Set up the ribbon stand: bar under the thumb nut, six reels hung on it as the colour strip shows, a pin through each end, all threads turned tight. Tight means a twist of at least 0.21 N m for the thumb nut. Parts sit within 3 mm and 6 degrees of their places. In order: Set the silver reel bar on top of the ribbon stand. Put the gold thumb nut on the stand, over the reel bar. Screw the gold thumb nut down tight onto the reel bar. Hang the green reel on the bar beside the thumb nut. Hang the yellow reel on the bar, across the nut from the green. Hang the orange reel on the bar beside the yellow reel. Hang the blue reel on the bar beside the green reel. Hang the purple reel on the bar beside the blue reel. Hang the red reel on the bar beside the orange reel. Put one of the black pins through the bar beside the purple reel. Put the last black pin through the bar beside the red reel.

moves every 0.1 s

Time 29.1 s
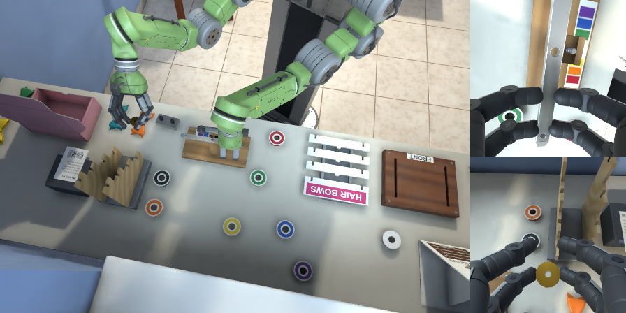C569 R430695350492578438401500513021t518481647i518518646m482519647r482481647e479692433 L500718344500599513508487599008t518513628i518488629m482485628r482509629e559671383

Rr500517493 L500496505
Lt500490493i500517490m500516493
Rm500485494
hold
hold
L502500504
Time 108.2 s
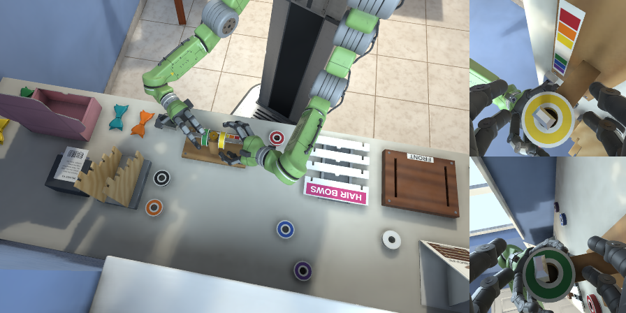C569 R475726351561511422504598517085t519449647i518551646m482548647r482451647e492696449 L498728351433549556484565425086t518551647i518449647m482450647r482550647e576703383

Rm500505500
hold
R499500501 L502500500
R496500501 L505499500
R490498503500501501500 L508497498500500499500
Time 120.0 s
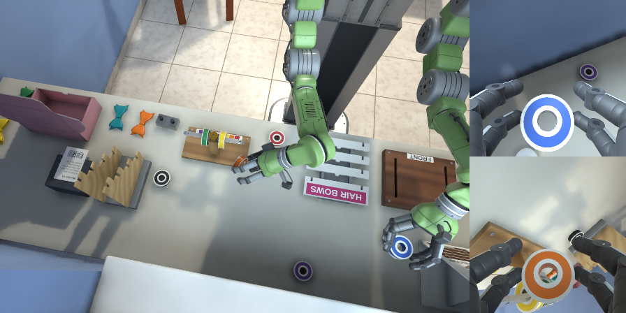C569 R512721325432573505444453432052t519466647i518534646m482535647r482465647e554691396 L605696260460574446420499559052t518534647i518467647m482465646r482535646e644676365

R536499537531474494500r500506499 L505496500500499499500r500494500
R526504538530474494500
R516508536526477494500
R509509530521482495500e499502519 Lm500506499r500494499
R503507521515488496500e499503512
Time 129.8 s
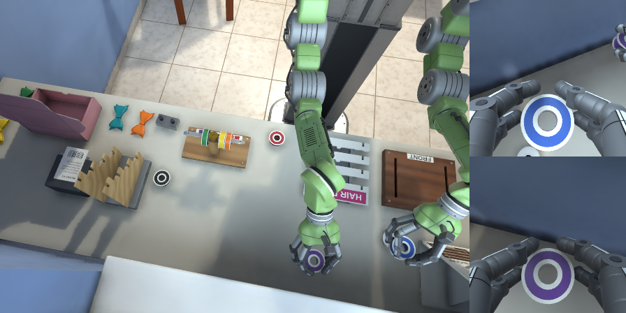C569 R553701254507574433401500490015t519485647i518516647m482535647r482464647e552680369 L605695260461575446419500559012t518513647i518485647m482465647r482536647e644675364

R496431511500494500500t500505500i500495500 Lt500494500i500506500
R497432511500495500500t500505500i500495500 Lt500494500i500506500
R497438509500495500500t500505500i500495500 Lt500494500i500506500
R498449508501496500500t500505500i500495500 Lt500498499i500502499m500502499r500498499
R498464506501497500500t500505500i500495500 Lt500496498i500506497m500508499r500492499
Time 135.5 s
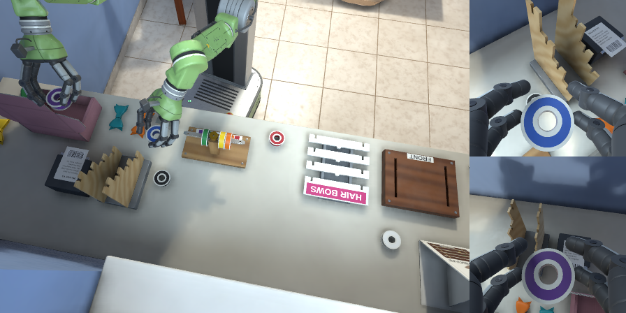C569 R391664351499574433400500501044t519469647i518529647m482535647r482465647e412661453 L444695339450575456434500575044t518531647i518471647m482465647r482535647e505675433

Rm500498500
Lm500502500
L500500502499500499500r500498500
Rm500497500r500502500 L500502504498500497500r500497499
L500505506497499492500
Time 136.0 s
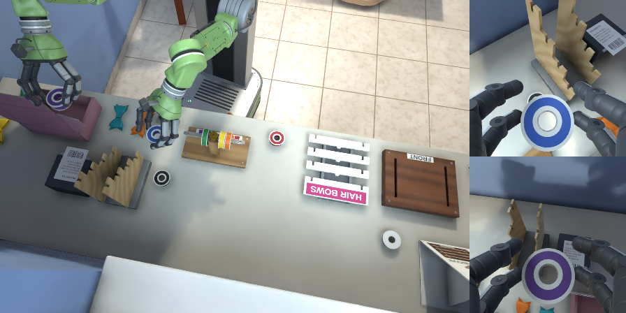C569 R391664351499574433400500501051t519466647i518534647m482535647r482465647e412661453 L444695340452575455434503575052t518534647i518466646m482465647r482535647e505676434

Rr500503500 L499510508494499486500m500503499
Rm500497500r500503499 L498516510492499480500
L499522513491500474500r500497500
Rm500496500r500503499 L500524514491500470500m500503500
Rr500503500 L501524514491500468500
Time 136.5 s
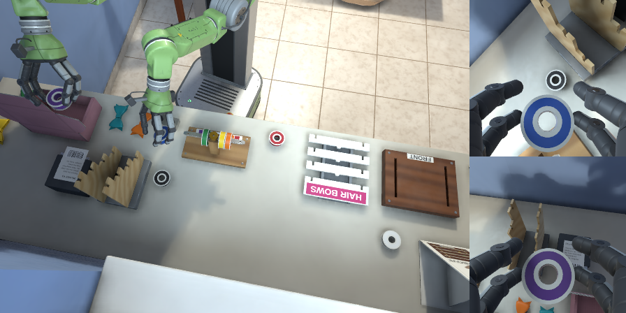C569 R391664351499574433400500501051t519466647i518534647m482535647r482465646e412661453 L445705345482581444441537572052t518534647i518466646m482465646r482535646e499679439

Rr500504500 L502523514492500467500m500504500r500496500
Rm500496499 L503523513493499467500
L502522513494499467500
Rm500496499 L501521512496498467500
Rr500505499 L501520512497498467500r500495499
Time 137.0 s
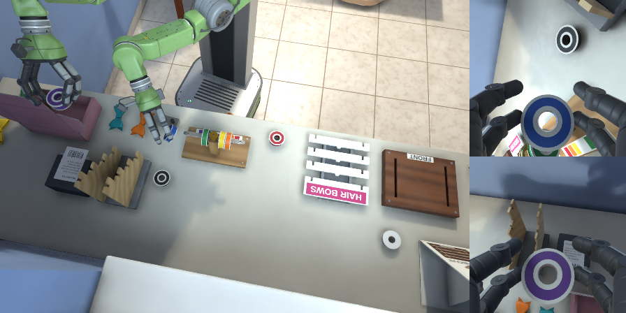C569 R391664351499574433400500501051t519466647i518534647m482535647r482465647e412661453 L447717351533568435477573565052t518534647i518466646m482465647r482535647e488680441

L501520511498497467500m500504499
Rm500496499 L502520509499496470500
L502517507499496474500m500505499
L503514505500496480500
Rm500495500r500505500 L503509504500497487500
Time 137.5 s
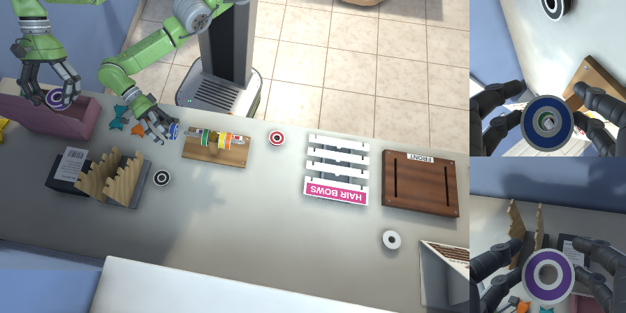C569 R391664351499574433400500501051t519466647i518534647m482535646r482465646e412662453 L448726355564543437509577563052t518534647i518466646m482465646r482535647e472678436

L503504503500498493500e488499493
L502502502501499497500r500495500
Rm500494499
hold
Rr500506499 Lr500494499
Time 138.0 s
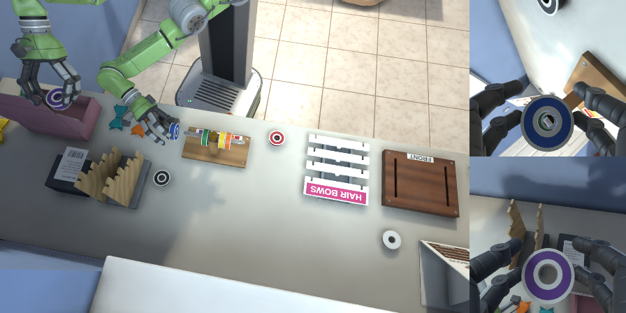C569 R391664351499574433400500501051t519466647i518534647m482534647r482465647e412662453 L449727355567541438512576563052t518534647i518466646m482465646r482535647e469678434

Lm500506500
L503499501
L507499500
L514499499500500501500
Rm500494499 L523499498
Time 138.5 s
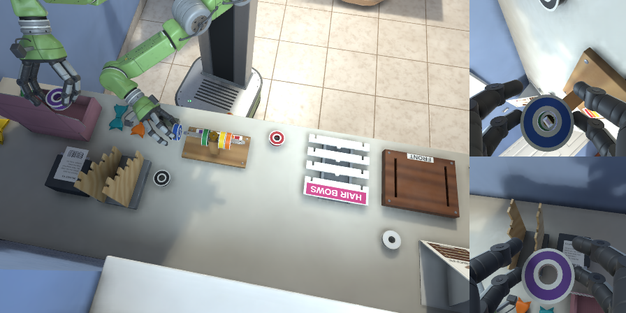C569 R391664351499574433400500501051t519466647i518534647m482535647r482465647e412662453 L452727354566542438511576563052t518534647i518466646m482465647r482534647e471679435

L531500497500499501500
L534500495
L532500495
Rr500507498 L527501496m500507499r500494499
L520500497
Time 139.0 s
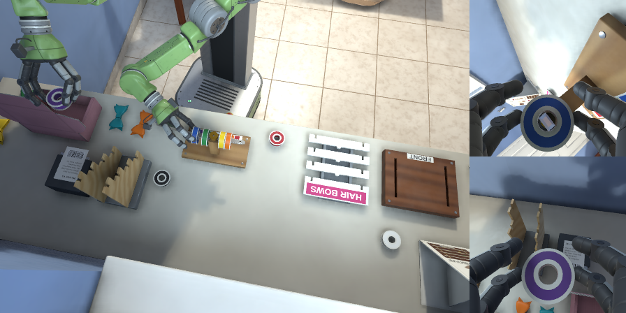C569 R391664351499574433400500501051t519466647i518534647m482535647r482465647e412662453 L467727352567542439510576564052t518534647i518466646m482465647r482534647e484685438

L512500499
Rm500493499 L506500500
L503500501
R501499501
Rr500507499 Lm500507498
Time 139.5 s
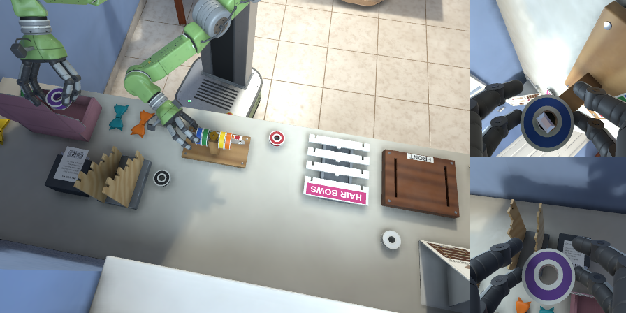C569 R391664351499574433400500501051t519466647i518534647m482535647r482466646e412662453 L470728351567542439510576564052t518534647i518466646m482465647r482534647e486686439

hold
Lt500504500i500495500m500502499r500498499
Rm500492499r500507500 Lt500510500i500490500m500495500r500505499
L501500501t500515500i500485500m500487500r500513499
Lt500514500i500486500m500482500r500517500
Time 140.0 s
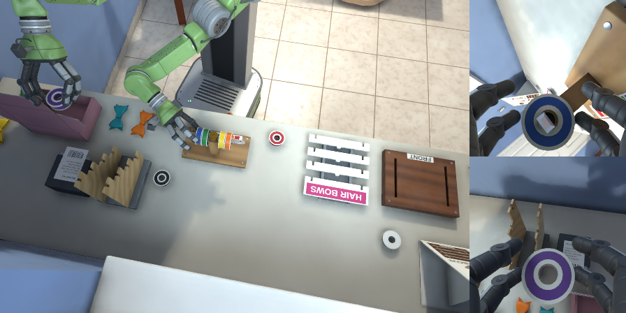C569 R391664351499574433400500501051t519466647i518534647m482534647r482465647e412662453 L470728351567542439510576564075t518546647i518455647m482459646r482542646e486686439

Lm500486500r500513500
Lm500493500
Lt500501500r500502500
L500499501
L498499501
Rr500508499 L495499502
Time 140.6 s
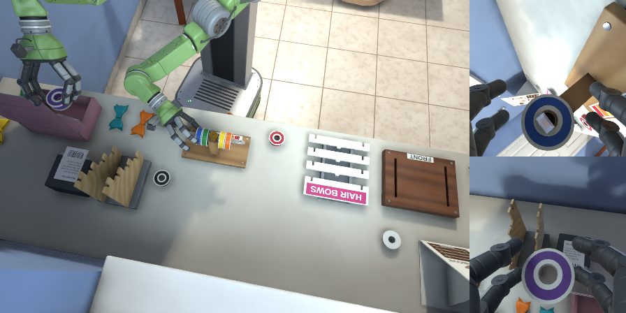C569 R391664351499574433400500501051t519466647i518534647m482534647r482465647e412662453 L469728351567542439510577564087t518552647i518449647m482449646r482552646e486685439

L492498505500501501500
L491494509501501503500
Rm500492499 L492487516502500505500
L496478521503500508500
Rr500508498 L503470524505501511500
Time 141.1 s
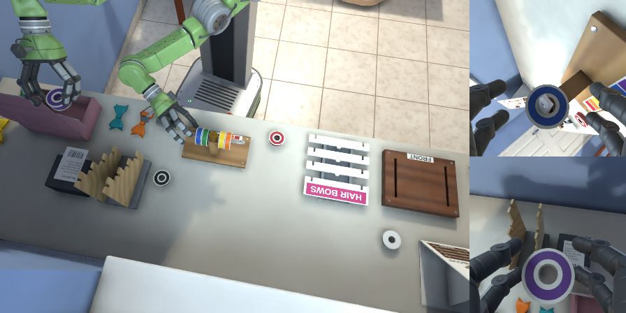C569 R391664351499574433400500501051t519466647i518534647m482534647r482466647e412662453 L465724356564546439507576565087t518552647i518449647m482449646r482552646e487684442

L511465521506500514500
L519463512506499516500
L525465501507499518500
L530469489507500519500
Rm500491498 L533473480506500519500
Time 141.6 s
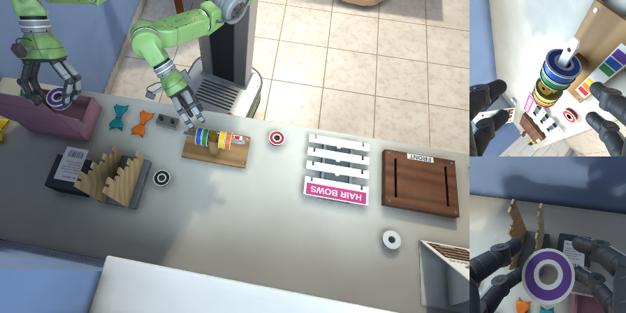C569 R391664351499574433400500501051t519466647i518534647m482535647r482466646e412662453 L473708362547569445488567573087t518552647i518449647m482449646r482552646e500680448

L536479475505500519500
L538484473504501519500
L539489474504502519500
L540494476504502519500
Rr500509499 L540499479505502520500
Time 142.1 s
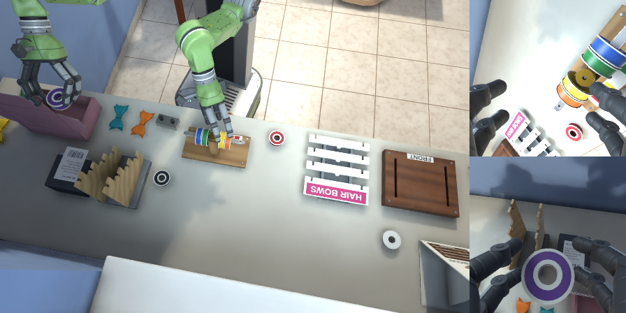C569 R391664351499574433400500501051t519466647i518534647m482534646r482465646e412662453 L491700349519585452468552579087t518552647i518449647m482449646r482552646e510676443

L540503483505502521500
L541507488504503521500
Rm500492499 L541511494504504521500
L540516500505505520500
L539520506505505519500
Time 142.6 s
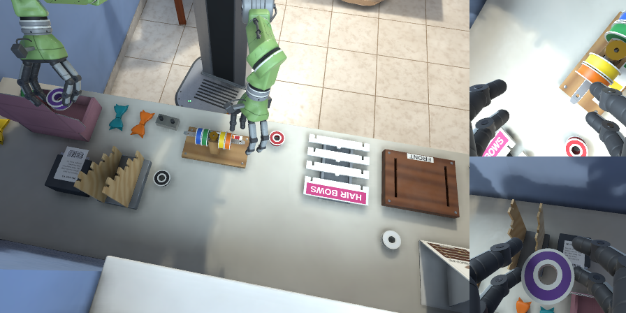C569 R392664351499574433400500501051t519466647i518534647m482534646r482465646e412662453 L513705342480590461457527586087t518552647i518449647m482449646r482552646e522675439

L538525511504505519500
L537529517504505518500
Rr500510499 L535533521504505516500
L532536525503506514500
L530539527503506512500
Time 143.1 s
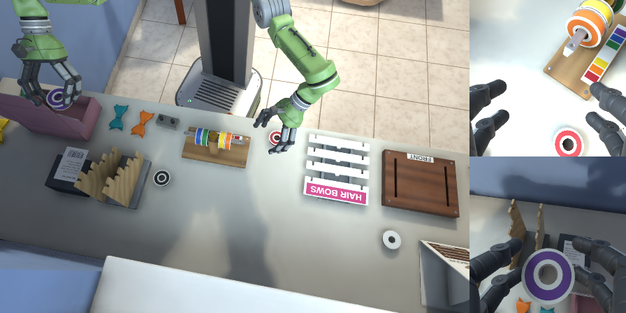C569 R392664351499574433400500501051t519466647i518534647m482534646r482466647e412662453 L529718349452583470460509591087t518552647i518449647m482449646r482552646e533678439

L527539528502506510500
Rm500491499 L522534525501505508500
L516527521501503506500
L510517515501502503500
L505509509501501501500
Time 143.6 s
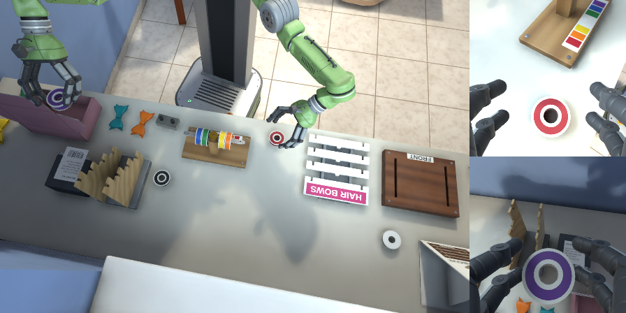C569 R392664351499574433400499501051t519466647i518534647m482535647r482466647e412662453 L541736361437574477467501594087t518552647i518449647m482449646r482552646e539682440

L502504505
L500500502500500500500
L500499501
Rm500490499
L499500501t500494500i500505500m500505500r500495500
L497502500t500489500i500510500m500510500r500489500
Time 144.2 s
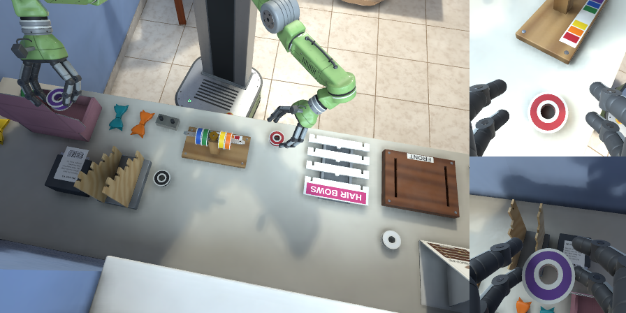C569 R392664351499574433400499501051t519466647i518534647m482535647r482466647e412662453 L542738362436574478467500595087t518552647i518449647m482449646r482552646e539683440

Rr500509498 L495507500t500488500i500512500m500512500r500487500
Rm500490498 L494512499i500512500m500512500r500487500
L493516499t500496500i500505500m500505500r500495500
L495516500500500499500t500497500i500505500m500505500r500495500
L497515501t500496500i500504500m500504500r500497500
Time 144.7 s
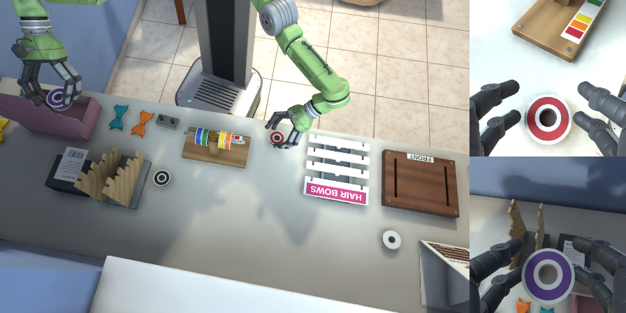C569 R392664351499574433400499501051t519466647i518534647m482534647r482466647e412662453 L539744361437574478468500595060t518538647i518462647m482462647r482537646e538685440

L499510501t500498500i500503500m500503500
L500505501t500494499i500508499m500508499r500491499
L500502501t500491499i500513498m500514498r500486498
Lt500490498i500515497m500516497r500484497
Lt500502501i500496501m500501501r500500501
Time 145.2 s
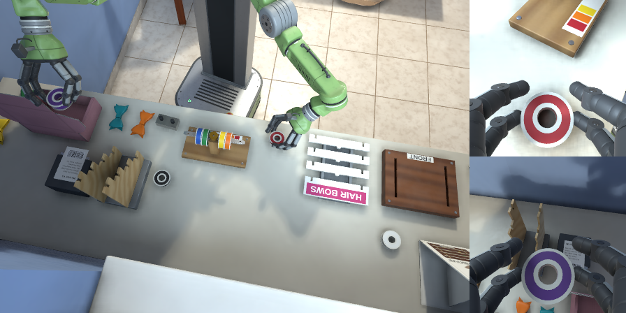C569 R392664351499574433400499501051t519466647i518534647m482534647r482466647e412662453 L539747361437574478468500595041t518530646i518473645m482466646r482534646e538687439

Lt500506501
Lm500501500
hold
Li500498500
Lr500498500
